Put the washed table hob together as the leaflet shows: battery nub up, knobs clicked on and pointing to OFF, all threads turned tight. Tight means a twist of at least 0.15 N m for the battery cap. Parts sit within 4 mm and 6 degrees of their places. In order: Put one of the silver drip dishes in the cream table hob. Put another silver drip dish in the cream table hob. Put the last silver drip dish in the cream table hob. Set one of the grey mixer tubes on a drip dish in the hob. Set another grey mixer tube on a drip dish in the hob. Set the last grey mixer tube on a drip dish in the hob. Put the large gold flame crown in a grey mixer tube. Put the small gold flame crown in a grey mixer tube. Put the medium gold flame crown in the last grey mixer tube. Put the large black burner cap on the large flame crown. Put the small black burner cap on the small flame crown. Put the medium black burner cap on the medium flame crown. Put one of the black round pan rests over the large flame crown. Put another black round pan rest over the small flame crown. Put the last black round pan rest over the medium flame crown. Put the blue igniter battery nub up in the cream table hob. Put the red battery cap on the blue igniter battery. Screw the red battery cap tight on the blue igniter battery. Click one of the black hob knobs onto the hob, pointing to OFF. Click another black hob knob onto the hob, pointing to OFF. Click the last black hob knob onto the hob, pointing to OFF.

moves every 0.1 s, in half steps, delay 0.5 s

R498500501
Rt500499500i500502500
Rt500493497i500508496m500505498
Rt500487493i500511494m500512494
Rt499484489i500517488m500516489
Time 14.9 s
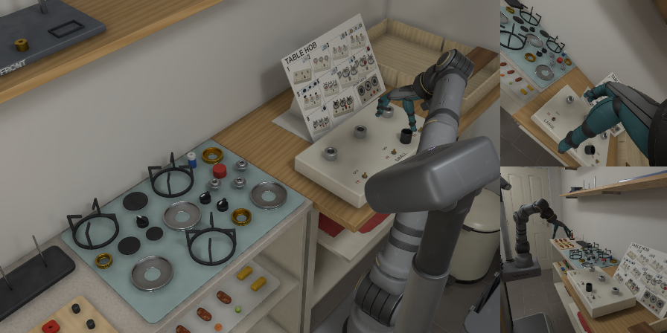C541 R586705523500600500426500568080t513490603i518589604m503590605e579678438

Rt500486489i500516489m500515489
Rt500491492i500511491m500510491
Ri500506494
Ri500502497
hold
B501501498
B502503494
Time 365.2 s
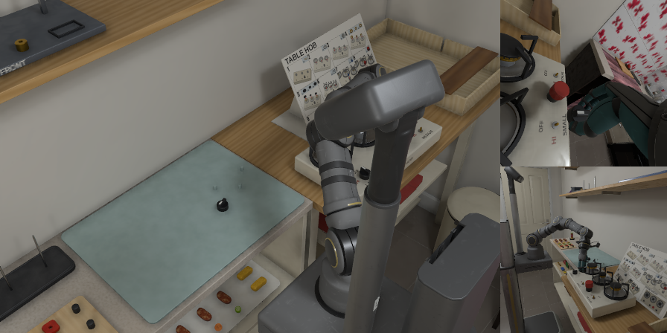C541 R603746568500600500600500510026t513518604i518557605m503556605e540691494

R504528495
R507520496
R509514495
R509510495
R507508496
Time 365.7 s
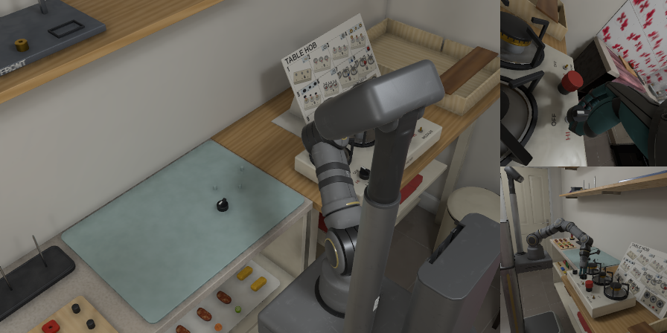C541 R601758568501600501599499510026t513518604i518557605m503556605e538695495

R505508497
R503508496
R499506498
hold
Rt500507499i500496500m500498500
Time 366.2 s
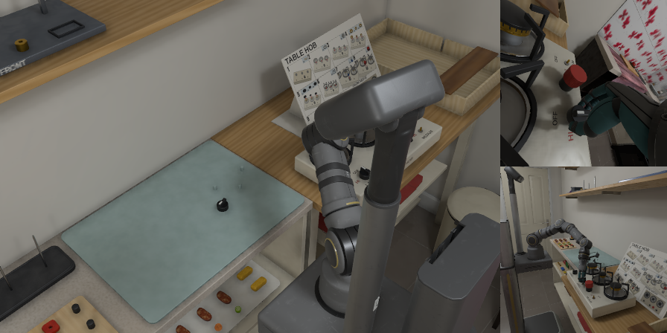C541 R603762567501600501599499511026t513518604i518557605m503556605e538696496

hold
Ri500495499
hold
R500500500t500509498i499493498m500497498
R500502500t501516496i499490497m500495498
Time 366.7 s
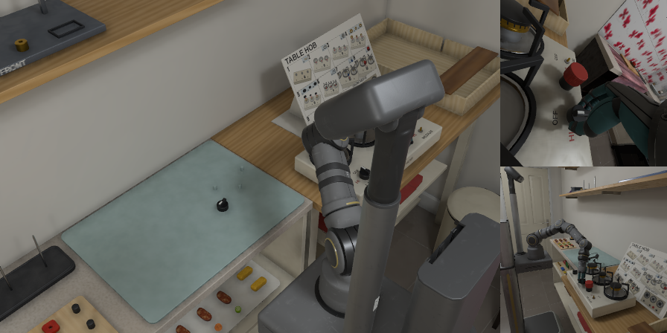C541 R603763567501600501599499510026t513518604i518557605m503556605e538696496

R500506500t501521494i499487496m500493497
R500506500m500494498
R500506500t501521494i499486496m501493498
hold
R499502498
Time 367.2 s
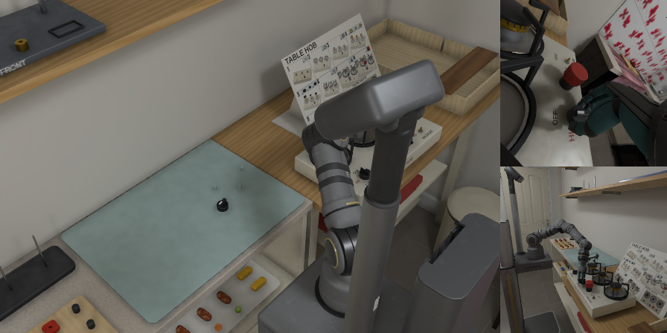C541 R603763567501600501599499511026t513518604i518557605m503556605e538696496

hold
hold
Rt501522494i499485496
Rt502523493m500492497
R500500500500498500500i499484495
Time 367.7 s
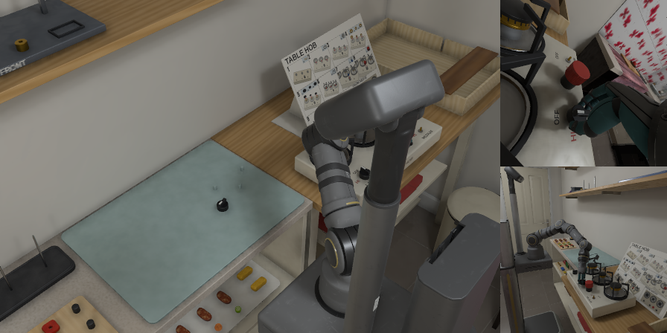C541 R603765567501600501599499510025t513519604i518557605m504556605e538697496

R500500500500496500500t502526491i499482494m500491497
R500504500t502528490i499481493
R499508498
R499514498t502529489
R499518498
R500524500
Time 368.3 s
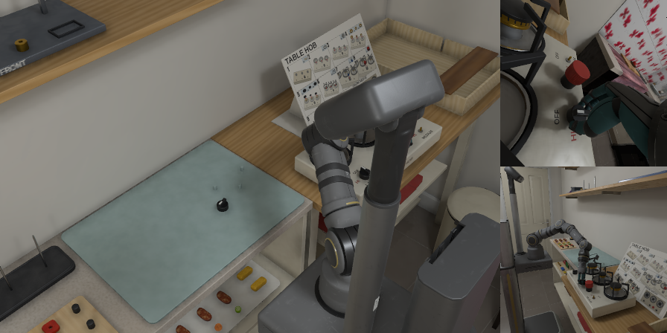C541 R603765567501600501599499511024t513519604i518557605m503555605e538696496

R500530500
hold
hold
R499526498
hold
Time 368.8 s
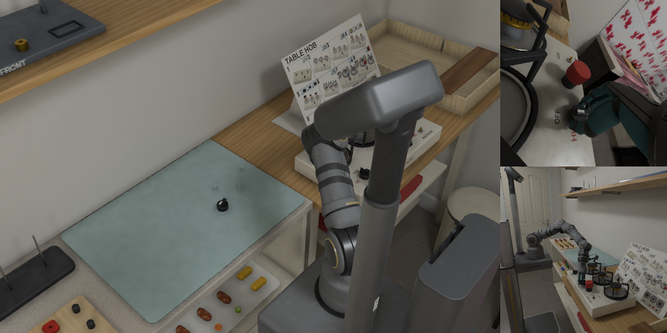C541 R603765567501600502599499512023t513520604i518557605m503555605e538697496

hold
R499516498
R499506498
R499496498
R499490498
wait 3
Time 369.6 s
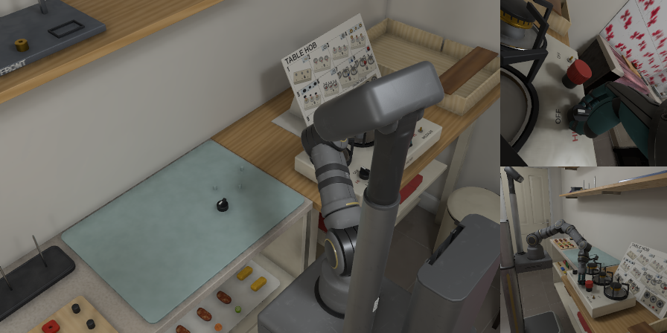C541 R603766567501600502599499513023t513519604i518557605m503554604e538697496

R499492498t501515496i500490497m501495498
Rt500499500i500499500m500499500
Ri500501500m500501500
R500492500t500499500i499501500m500502500
Rt500499500i500502500
Rt500498500i500502500m500502500
Rt500494500i500508500m500510500
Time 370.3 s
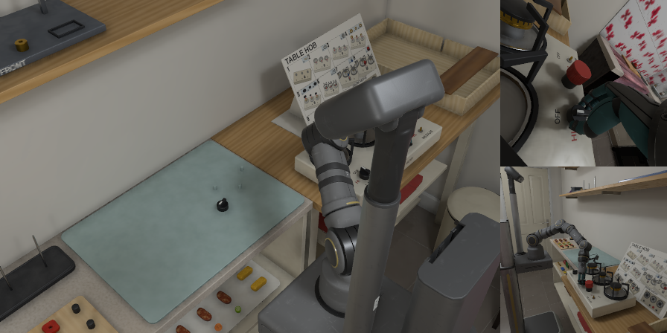C541 R603765567501600501599499512025t513519604i518557605m503555605e538696496

Rt500491500i500510500m500512500
Rt500494500i500507500
Rt500498500
hold
hold
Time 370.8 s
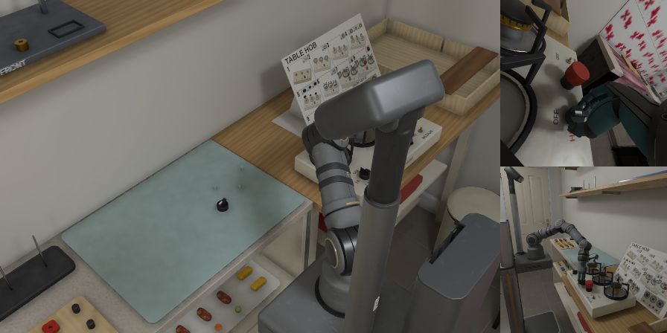C541 R603764567501600501599499512031t513515604i518561606m503558605e538696496

hold
R499498498
R499484498
R500458500
R492428497500496500500
R479404495500492500500
R452412484500486500500
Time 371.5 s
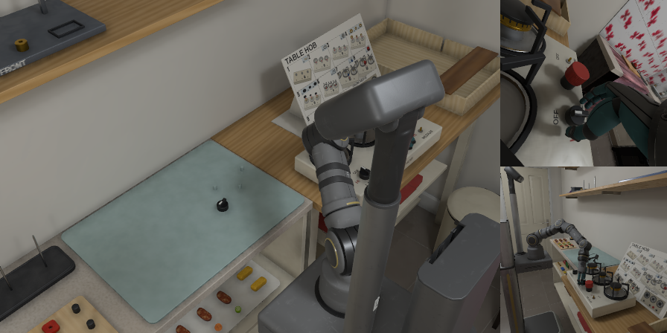C541 R603764567501600501599499512048t513509604i518569606m503570605e538696496

R418440475500480500500
R391472466500474500500
R377490462498472501500
R376498460498472501500
R376500460497472499500
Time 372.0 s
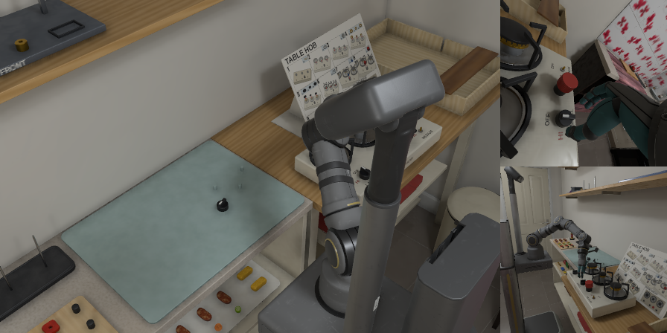C541 R601751567501600501599499515048t513509604i518569606m503570605e538690493

R376500460497472499500
R376500460498472501500
R377500462498472501500
R377500462498472501500
R377500462498472501500
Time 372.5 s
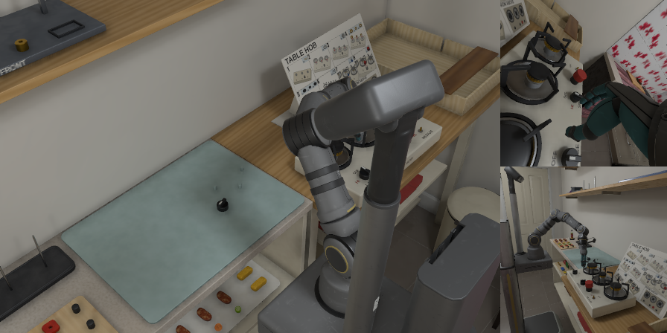C541 R574746558500600502593499537048t513509604i518569606m503570605e524676475

R374500461498470501500
R376500460498470501500
R377500462500472500500e484494447
R377500462500472500500e484498452
R377500462498472501500e485500458
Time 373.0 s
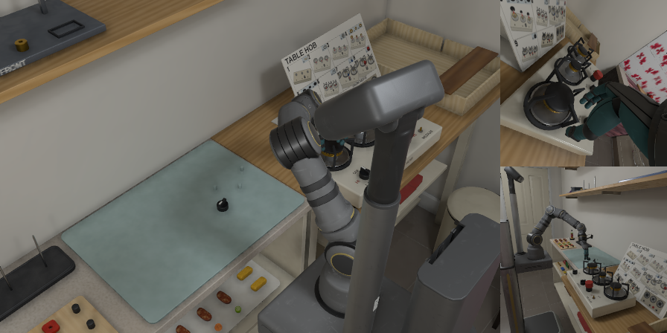C541 R549746550500600501584499554048t513509604i518569606m503570605e518671462

R377500462498472501500
R377498462498472501500
R375500463498472501500
R377500462498470501500
R379500461500472500500
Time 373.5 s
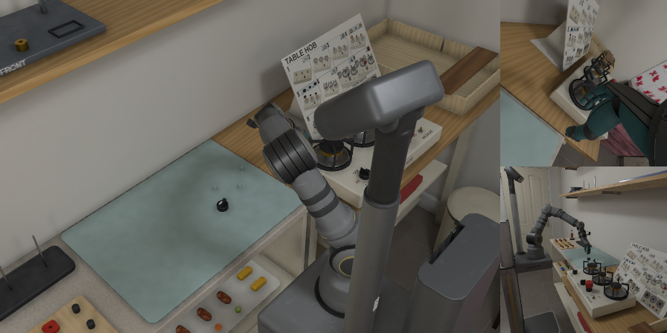C541 R518746540500600501568499573048t513509604i518569606m503570605e514669447

R382500462500472500500
R395500466500476500500
R412500473498480501500
R442500483498486501500
R470500493
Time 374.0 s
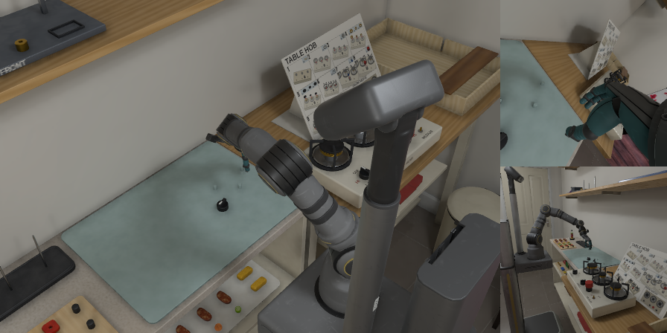C541 R491746531500600500550500587048t513509604i518569606m503570605e511670441

R490500498
hold
hold
hold
hold
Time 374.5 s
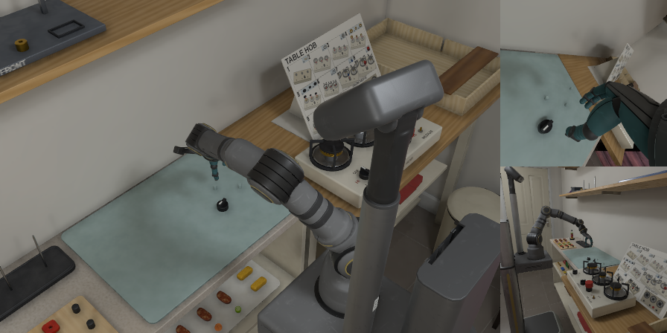C541 R474746525500600500538500592048t513509604i518569606m503570605e508673439

R504500503
R505500504
hold
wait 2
R501532502500498500500
R500568504500496500500
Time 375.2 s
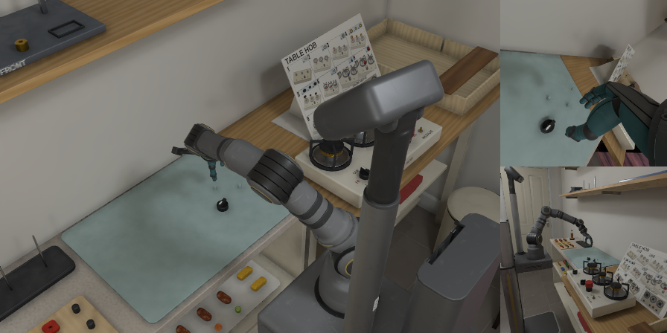C541 R473746525500600500538500593048t513509604i518569606m503570605e508673439

R500602504500496500500
R500616504
R501618502
R502608499
R502586499
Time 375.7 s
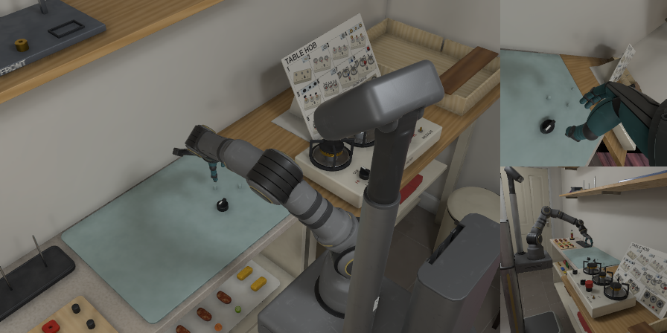C541 R473751526500600500537500593048t513509604i518569606m503570605e506675440

R503562501
R501534502
hold
hold
hold
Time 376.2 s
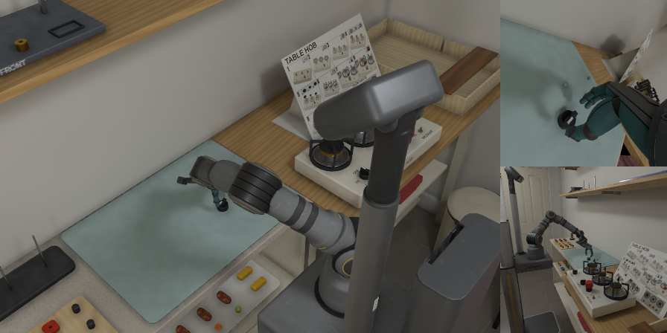C541 R473773526500600500536500593048t513509604i518569606m503570605e498683442

Rt500504500i500498500m500497500
Rt500506500i500496500m500495500
Rt500506500i500495500m500495500
Rt500505500i500495500m500495500
Rt500504500i500494500m500495500
Rt500504500i500494500m500495500
Rt500504500i500494500m500495500
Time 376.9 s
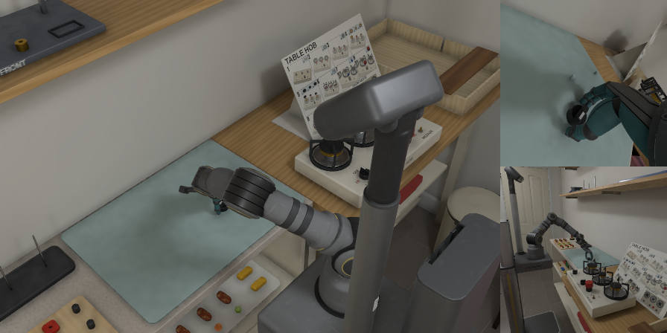C541 R473779526500600500536500593047t513509604i518569606m503569605e495688443

Rt500504500i500494500m500495500
Rt500499500i500499500m500494500
Rm500494500
Rt500502500i500496499m500499500
Rt500508499i500493499m500500499
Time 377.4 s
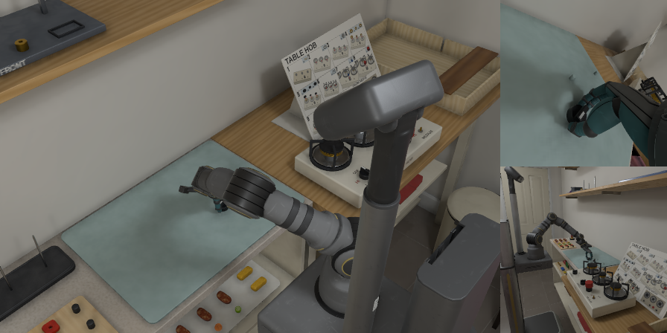C541 R473779526500600500536500593030t513517604i518560606m503560605e495688443

Rt500512498i500492498m500500499
Rt500511498m501498499
R501496502t501510498
R501480502
R501458502
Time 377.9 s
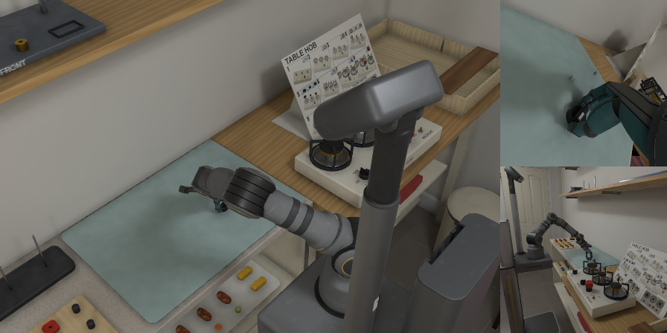C541 R473779526500600500536500593028t513516605i518558606m503555606e495688443

R500426500
R500400500
R503386501500504500500
R505386502500510500500t502511498i499491498m500497499
R513402504500522500500t502512498m500496499
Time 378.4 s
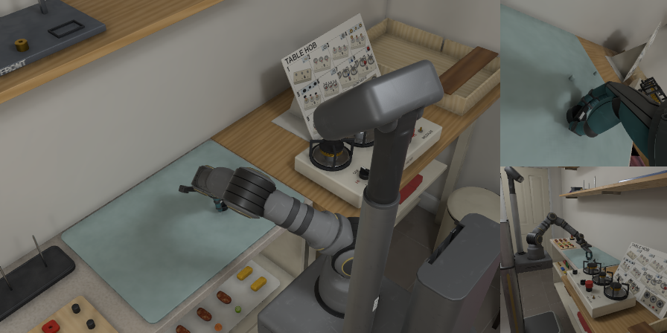C541 R473778526500600500536500593026t512518604i518557606m504556605e495687443

R524422508500534500500
R540444513499542498500
R554462517499544498500i499490498
R564478519499546498500
R571490520500546500500
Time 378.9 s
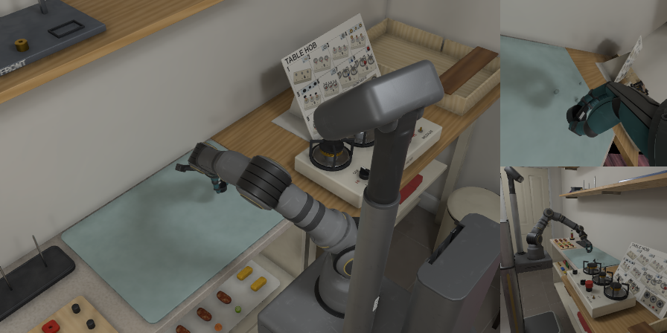C541 R474755526500600500539500592025t513518604i518557606m504556605e504676440

R571498520500544500500
R574500521500544500500
R572500522500544500500
R572500522500544500500
R571500520499544498500
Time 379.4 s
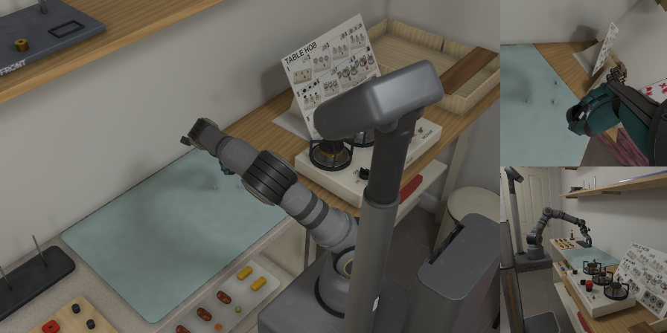C541 R484745529500600500566500575025t513518605i518557606m504555605e505676442

R573500519499544498500
R571500520500544500500
R572500522500544500500
R572500522500544500500
R574500521499544498500
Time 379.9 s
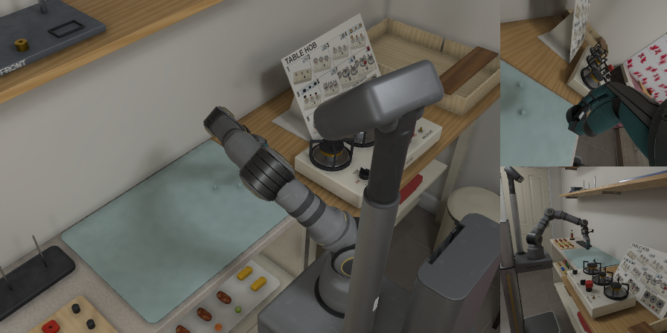C541 R500745534499600500588500548025t513518605i518557606m504555605e504678448

R573500519500544500500
R573500519500544500500
R571500520500544500500
R572500522500544500500
R572500522500544500500
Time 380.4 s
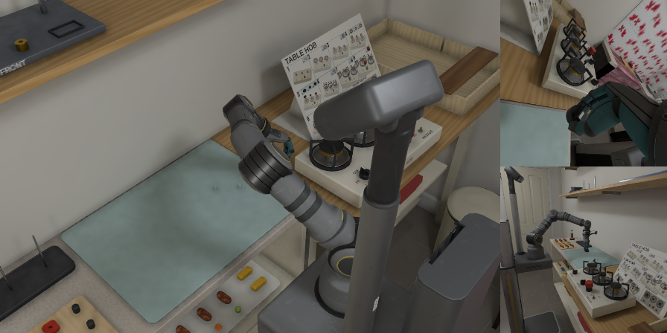C541 R514745537500600500598500519025t513518605i518557606m504555605e503680455

R573500519500544500500
R573498519500544500500
R571498520500544500500
R568500519500540500500
R560500517500536500500
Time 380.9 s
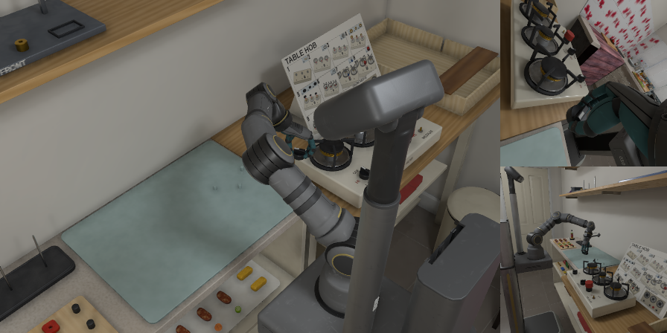C541 R530745542500600500599500485025t513518605i518557606m504555605e505684466

R539500510500524500500
R518500504
hold
hold
hold
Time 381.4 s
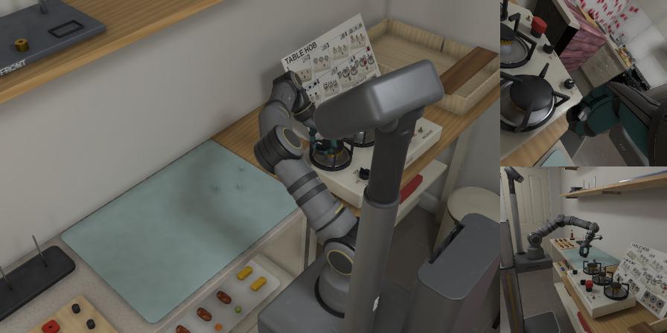C541 R546745546500600500588500453025t513518605i518557606m504555605e512690479

hold
hold
R498498501
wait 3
Rt502513497m500498499 B499498500
B497491500
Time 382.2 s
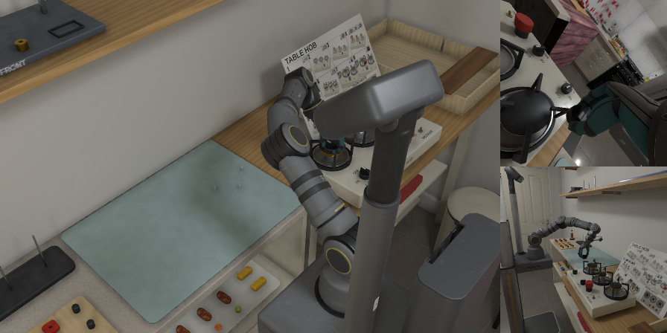C541 R551745547500600500583500444025t513518605i518557606m504555605e515692483

B495481500
R505500502 B492470500
B489460500
B486452500
B484446499
B483440499
B482436500
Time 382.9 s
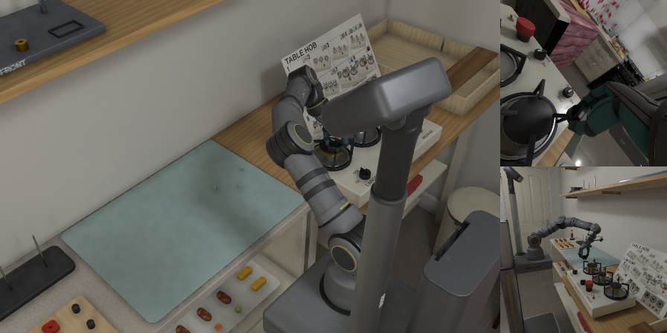C541 R555745550500600500583500444025t514518605i518557606m504556605e518692485

B481434500
B481434500
B482435500
B483438500
B484443499
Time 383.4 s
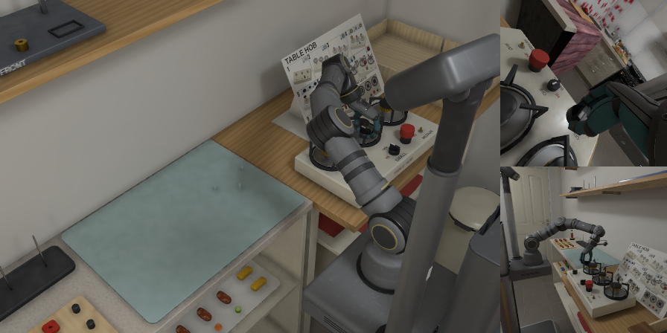C541 R581745565500600500583500443025t514518605i518557606m504556605e541691499

B486450499
B488458500
B490467500
B493476500
B496486500
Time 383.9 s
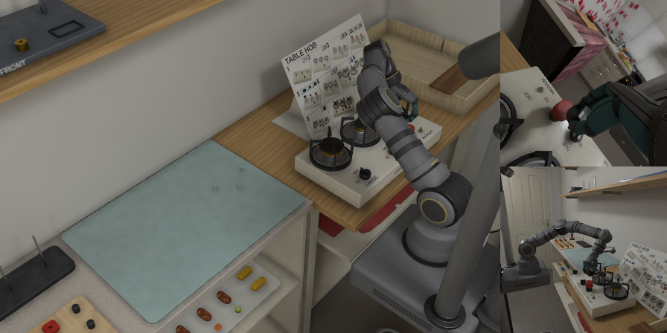C541 R612745583500600500582500443025t514518605i518557606m504556605e572691517

Rt500512498i500490497
hold
hold
hold
hold
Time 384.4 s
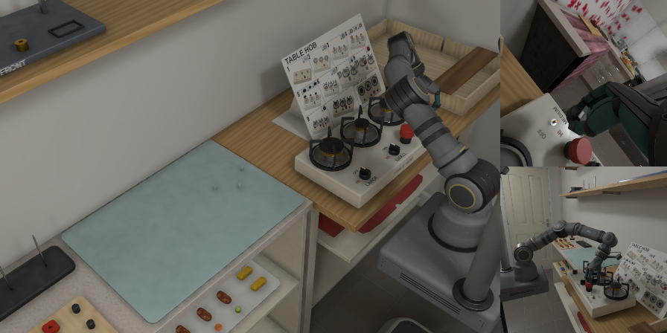C541 R629745594500600500582500443025t514518605i518557606m504556605e592691529

R498522505501502497500
R497546511
R497564513503502496500
R498564510
R500552504t502513497
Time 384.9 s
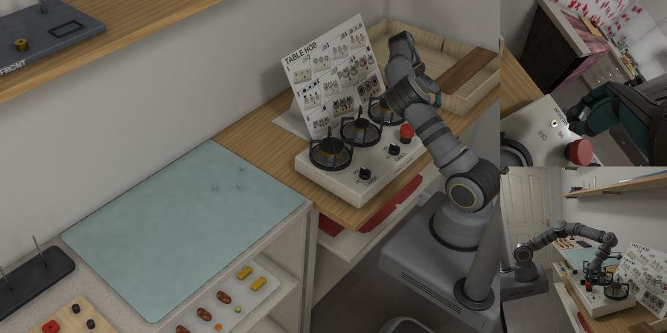C541 R629745593500600500582500443025t513518605i519556606m504555605e592691529

R500540500
R502528495
R503518492
R504512491
R504510491
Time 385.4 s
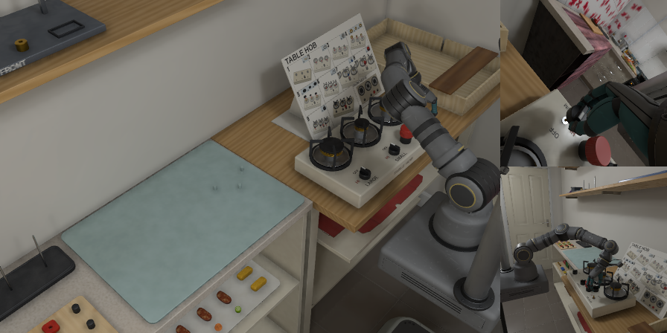C541 R628756595502600501582499442025t512518605i519556606m504555605e591696531

R503510492
R502508495
R501508497
hold
Rt503512498m500498500
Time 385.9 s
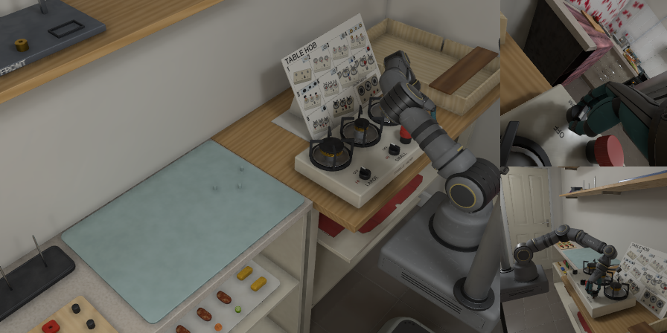C541 R629761594502600501582499442025t513518605i519557606m504556605e590698531

hold
hold
hold
hold
R502500499
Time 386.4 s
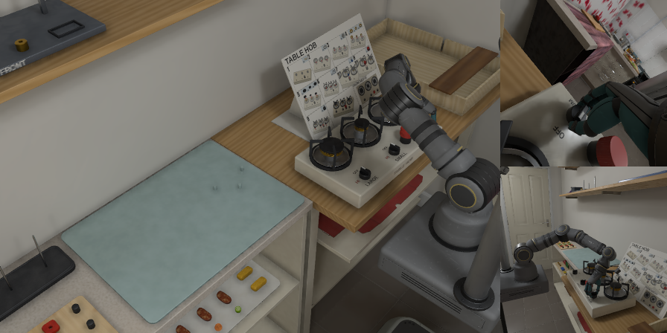C541 R629763593502600501582499442025t513518605i519557606m504556605e589698531

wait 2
R503504501t501516496i499488496m500498499
R503506501t502525492i498483494m500495498
R503508501t502531489i498479492m500493497
R502506499
R502504499t503531489
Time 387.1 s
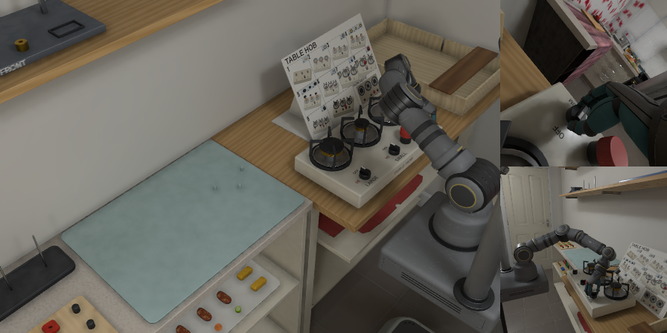C541 R629763593502600501582499442025t514518605i519557606m503555606e589698531

hold
R502502499
hold
hold
R502500499499496498500
